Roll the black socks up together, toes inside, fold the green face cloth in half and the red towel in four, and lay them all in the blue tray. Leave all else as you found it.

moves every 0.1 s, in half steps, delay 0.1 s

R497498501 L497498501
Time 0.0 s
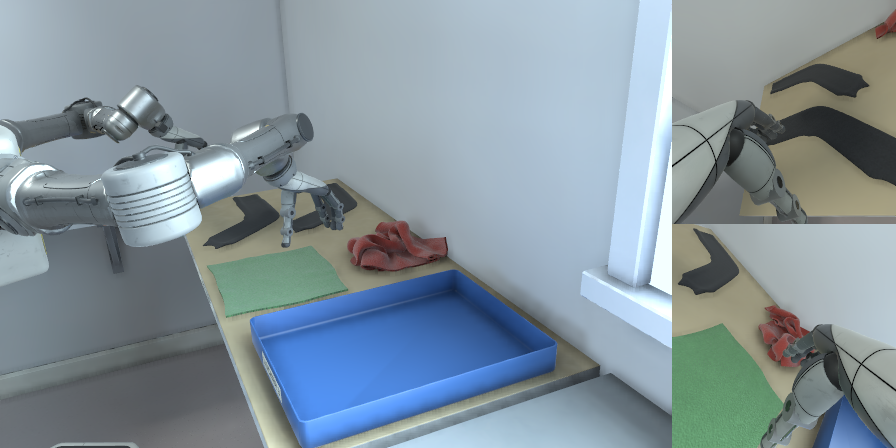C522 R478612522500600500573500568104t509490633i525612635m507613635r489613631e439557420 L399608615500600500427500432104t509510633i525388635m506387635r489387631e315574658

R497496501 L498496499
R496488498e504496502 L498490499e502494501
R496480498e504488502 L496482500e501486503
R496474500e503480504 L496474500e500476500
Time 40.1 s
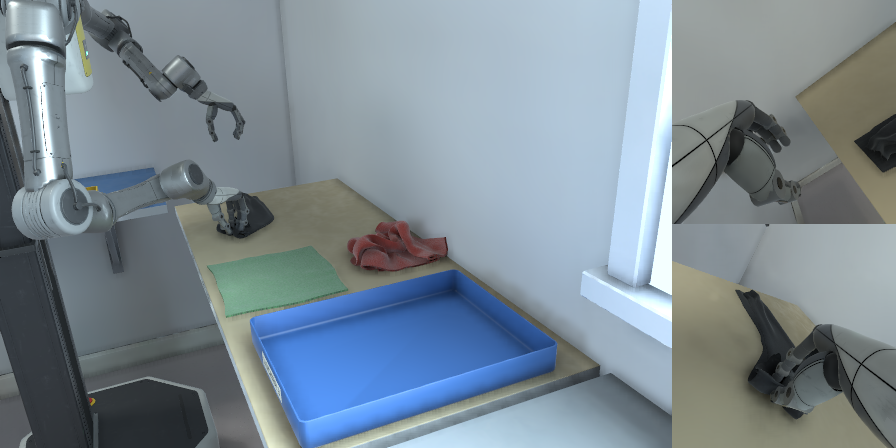C522 R422638600511598518550478584006t516538636i526560637m507559637r489554632e368583491 L405599695500600500407500463050t513483634i525416635m506416636r489416631e314518734

Rt503527490i497485494m499491496
Rt504534486i496481492m499489495
Rt504533486
R499500497497498503500t504532486
R501496503491498505500t504532486
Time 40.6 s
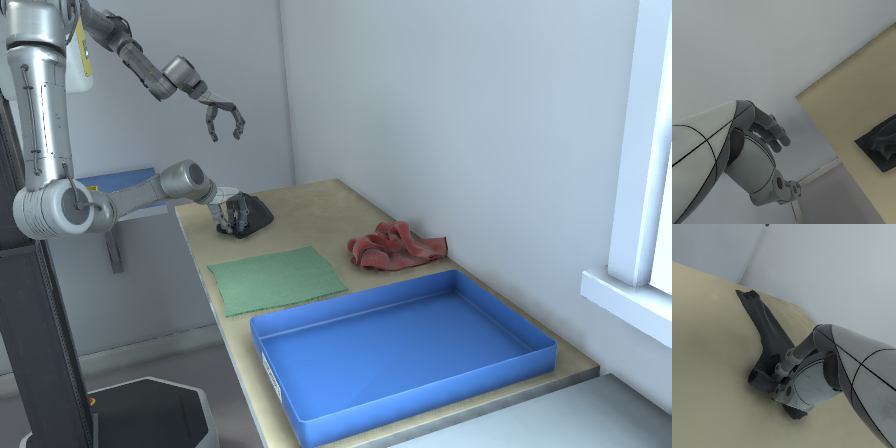C522 R422638600511598518550479584002t517540635i527558636m506559636r489553632e368583491 L405599695500600500407500463050t513483634i525416635m506416636r489416631e314518734

R505488509485496509500t504532486
R509482515479494513500t504532486
R512478518475494514500t504532486
R511478520472494515500t504532486
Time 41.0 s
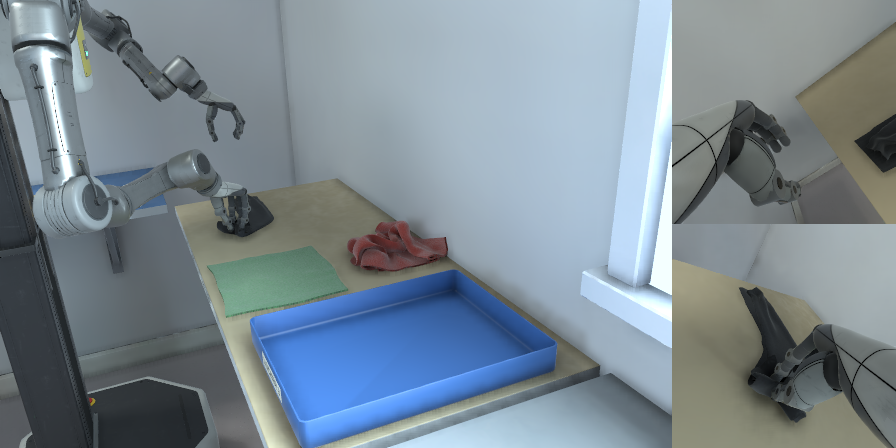C522 R423636602505600509549490587002t517540635i527558636m506559636r489552632e379583493 L405599695500600500407500463050t513483634i525416635m506416636r489416631e314518734

R512478524472492517500t504532486
R514482525470492516500t504532486e591492563
R515486526470492516500t504532486
R515488528471492514500t504532486
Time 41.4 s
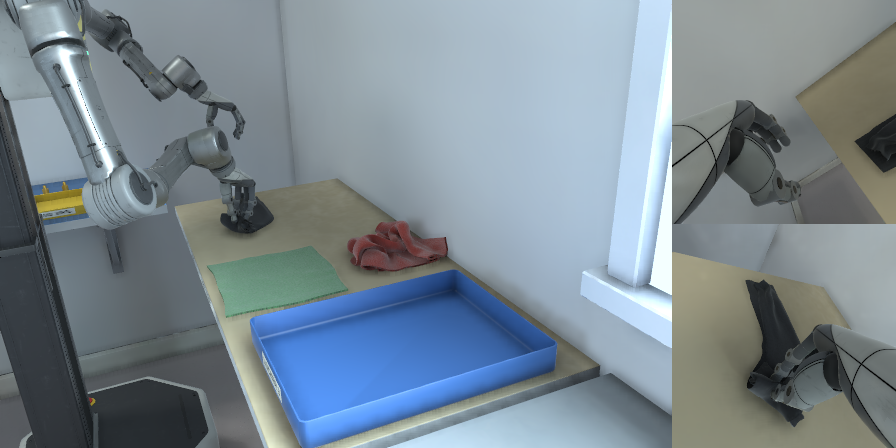C522 R425633606494599488544514589002t517540635i527557636m506559636r489552632e396583505 L405599695500600500407500463050t513483634i525416635m506416636r489416631e314518734

R514492529471492514500t504532486
R515496528471492514500t504532486
R515498528471492514500t504532485
R516500530471492512500t504532486
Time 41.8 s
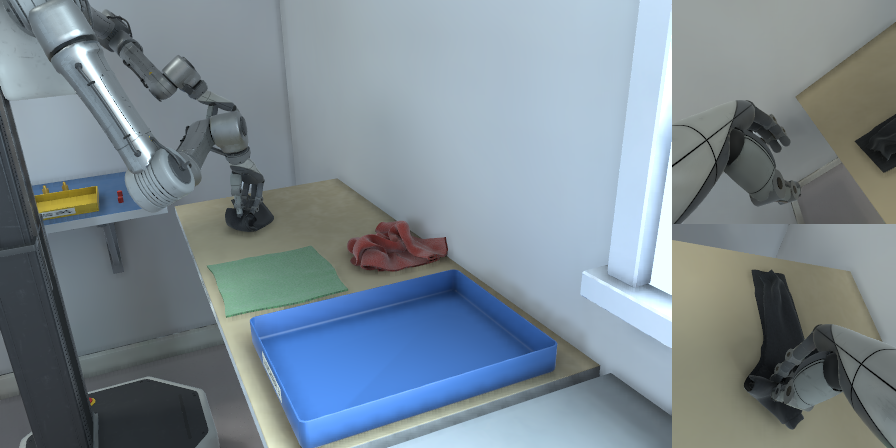C522 R428632611485593466537537585001t517540635i527557636m506558636r489552632e410580521 L405599695500600500407500463050t513483634i525416635m506416636r489416631e314518734

R517506533471494512500t504532486
R517508533471494512500t504532486
R515510532472492510500t504532486e540464588
R514510529477494508500t504532486e544456578
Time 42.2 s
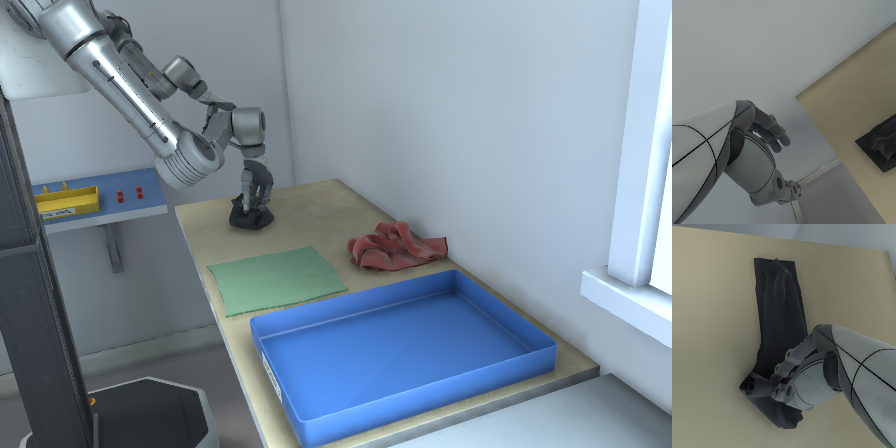C522 R432633618479581445528559576001t517541635i527557636m506558636r489552632e418575540 L405599695500600500407500463050t513483634i525416635m506416636r489416631e314518734

R511508520485496505500t504532486e528466559
R508504512490498503500t504532486
R503500503496498500500t504532486
Rt504532486
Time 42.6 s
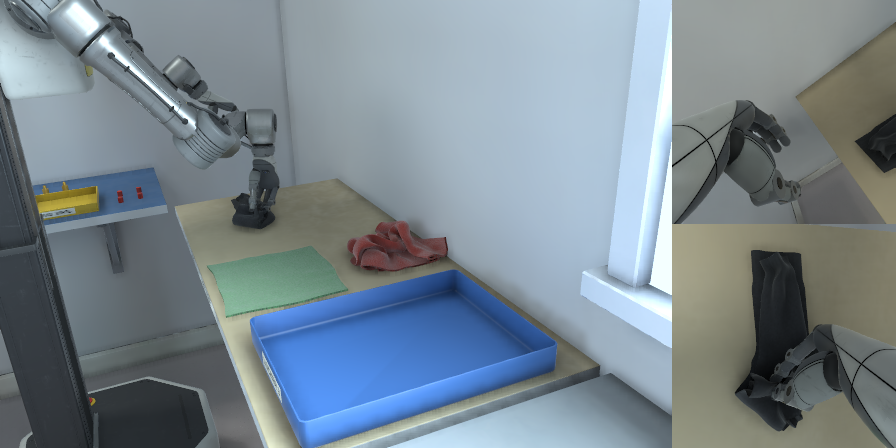C522 R434635622478571433522570568000t517541635i527557636m506558636r489552632e424568553 L405599695500600500407500463050t513483634i525416635m506416636r489416631e314518734

Rt504532486
Rt504532486
Rt504532486
Rt503527488i495487494m500493496r500503500
Rt500509495i498501498m500504499r500513501
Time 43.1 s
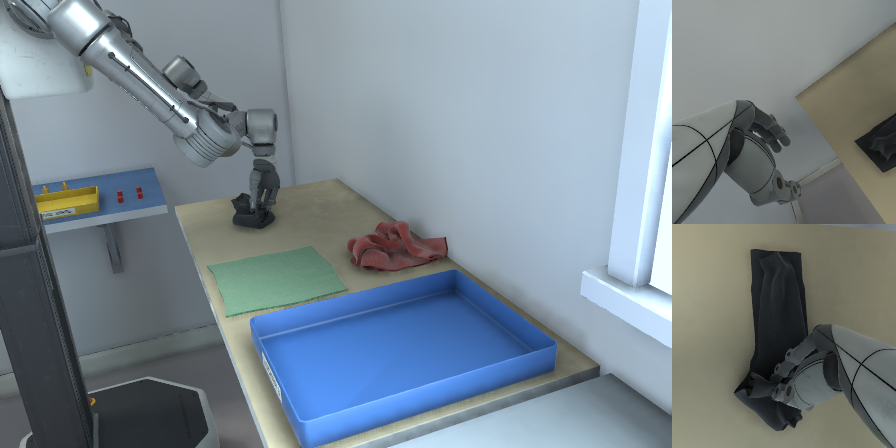C522 R434635622478571433522571567000t517541635i527557636m506558636r489552632e424568554 L405599695500600500407500463050t513483634i525416635m506416636r489416631e314518734

Rt498490499i499517501m500515500r500522500
Rt497483500i500519500m500516500r500518500
Rt497480500i499517499m500515500r500509499
Rt498490500i500506499m500507500r500506499
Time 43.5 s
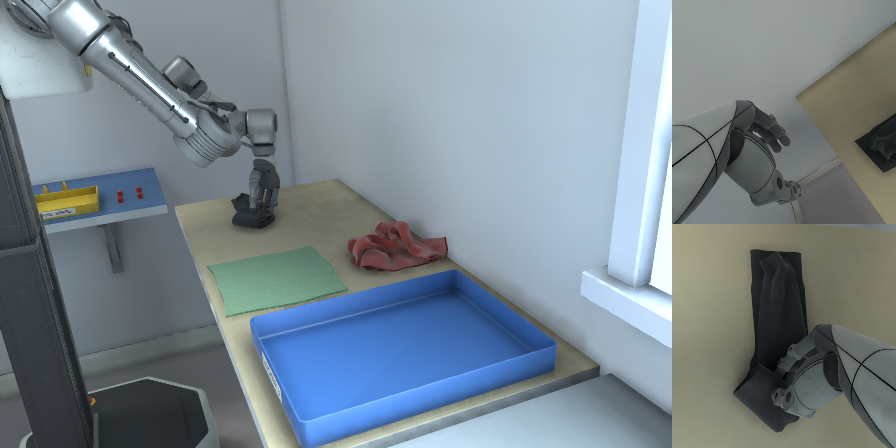C522 R434635622478571433522571567021t516534634i525571636m506571635r489571632e424568554 L405599695500600500407500463050t513483634i525416635m506416636r489416631e314518734

Rt500498500
Ri500499500
Ri500499500m500503501
hold
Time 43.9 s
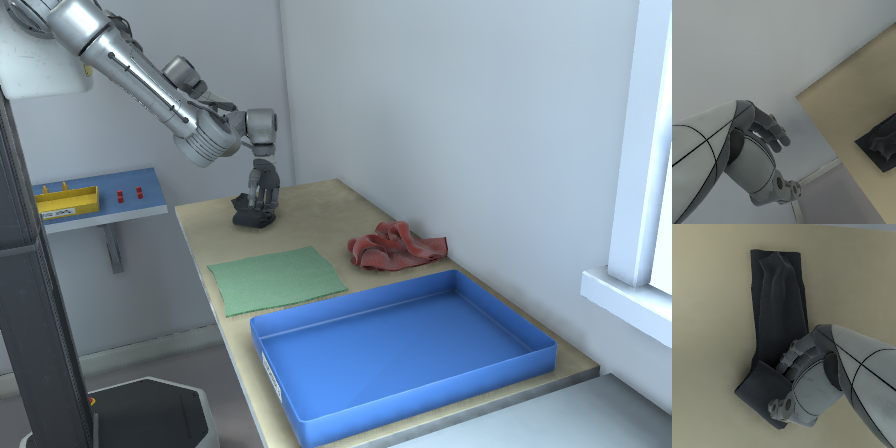C522 R434635622478571433522570568036t514525634i525577635m506576635r489577631e424568554 L405599695500600500407500463050t513483634i525416635m506416636r489416631e314518734

R498498499
R498496499502500501500
R500492500507500499500
R501486503513500495500
R502478505520500493500m501501500
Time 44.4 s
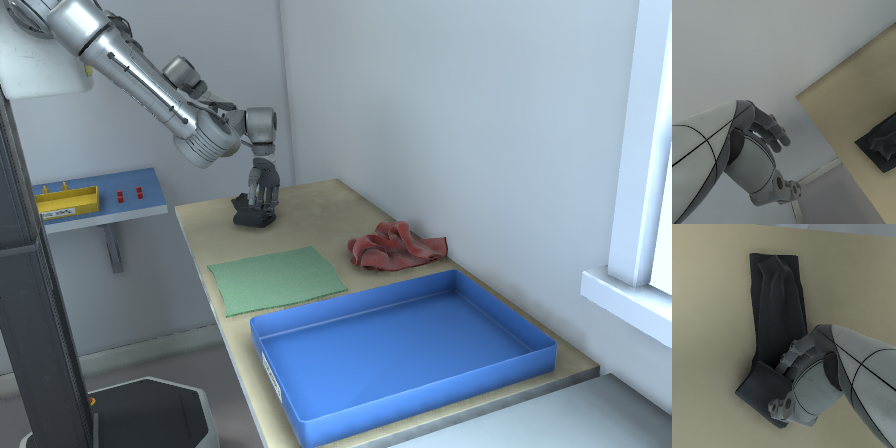C522 R435634623479574436523568570037t514525634i525577635m506578636r489577631e424569553 L405599695500600500407500463050t513483634i525416635m506416636r489416631e314518734

R501474507527500492500m500499500
R501470503532502489500
R498470495535504488500
R495474485533506488500m500499500
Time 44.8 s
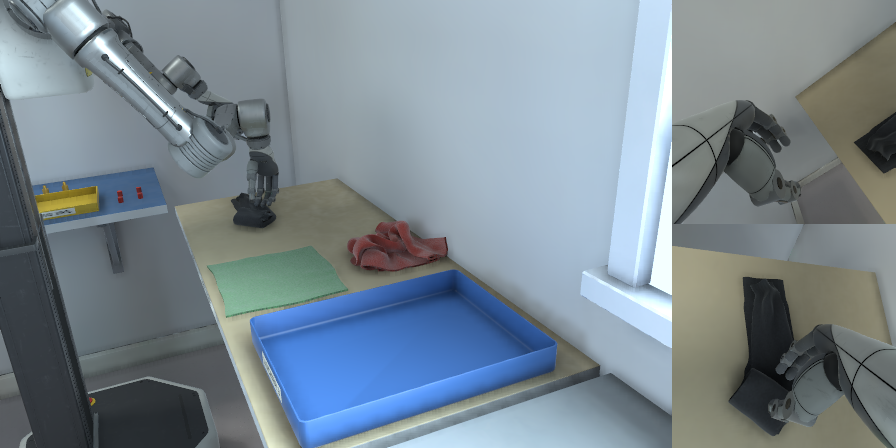C522 R435628625484587453528550582036t514525634i525577635m506578636r489577631e424571543 L405599695500600500407500463050t513483634i525416635m506416636r489416631e314518734

R492478477533508488500
R491480475533508488500
R491482475533508488500
R492488477531508487500
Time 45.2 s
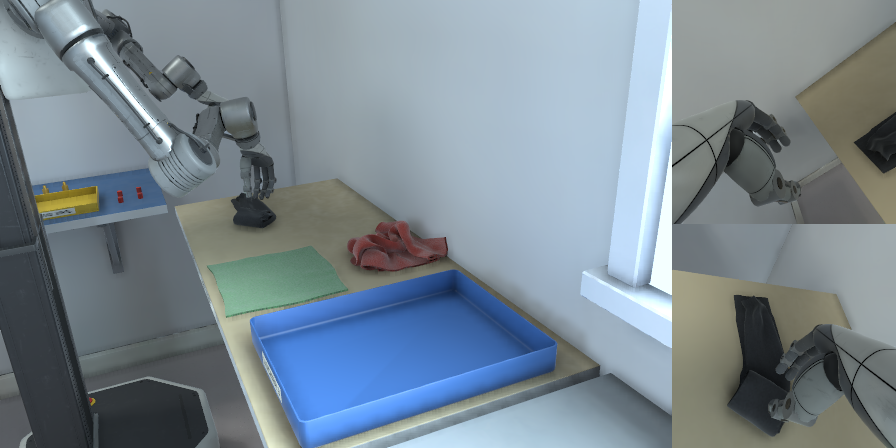C522 R434624622491597477536525590036t514525634i525577635m506577636r489577631e418576527 L405599695500600500407500463050t513483634i525416635m506416636r489416631e314518734

R493496480531506487500
R492502484532506485500
R493506484532508485500
R493506486531508487500
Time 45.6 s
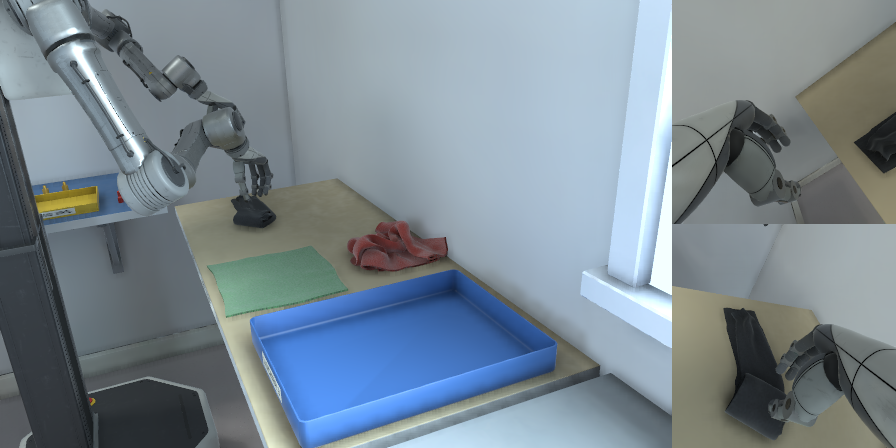C522 R433623620501600500542499591036t514525634i525577635m506577636r489577631e407580512 L405599695500600500407500463050t513483634i525416635m506416636r489416631e313518734

R495506487529506486500
R494506489522504488500
R495506491516504492500
R498504495510502496500
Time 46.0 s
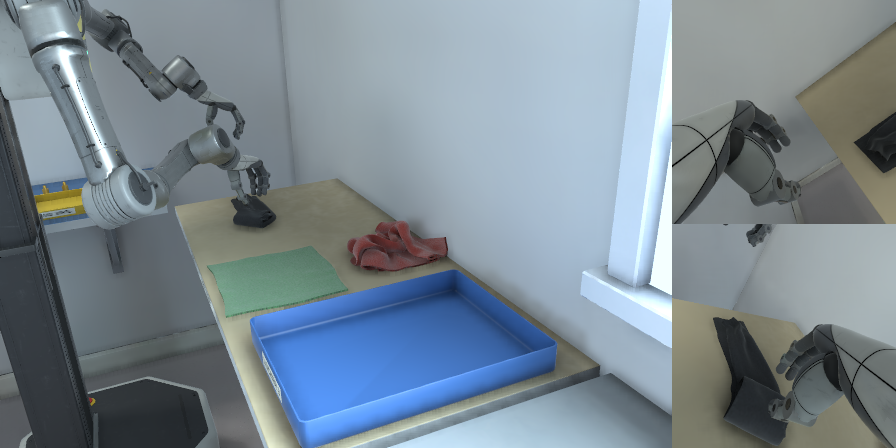C522 R433624619510598519544479587036t514525634i525577635m506577636r489577631e393583504 L405599695500600500407500463050t513483634i525416635m506416636r489416631e314518734

hold
hold
R499500497
hold
R497500492500498500500
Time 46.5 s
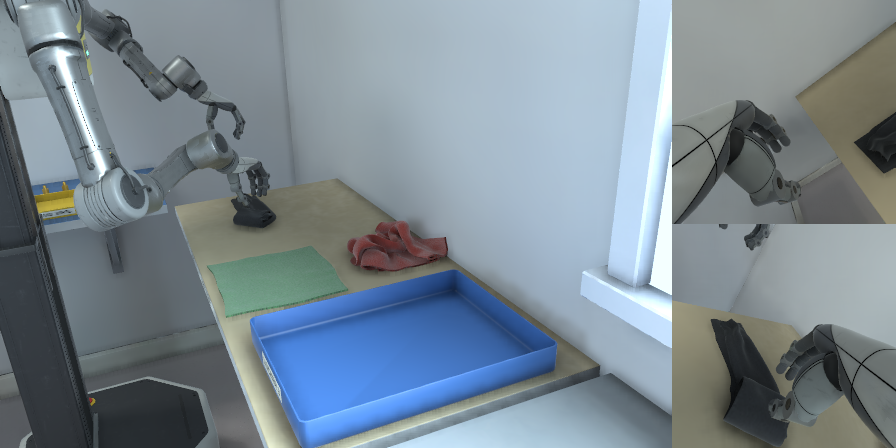C522 R433624619511597522544475586036t514525634i525577635m506577636r489577631e390584502 L405599695500600500407500463050t513483634i525416635m506416636r489416631e314518734

R497504486500494500500
R496514479500490500500
R494526472500486500500
R495538474500486500500
